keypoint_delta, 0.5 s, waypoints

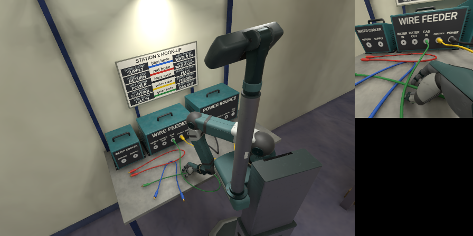R -66 1113 839, -69 70 -17, -23 1 97, 14, tips 15 26 125, 15 68 126, 6 44 74. Base. Camera 1977, -6 59 80, 100 10 0

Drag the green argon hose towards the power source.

R477508499491491500492491491t500500500i500500500m500500500
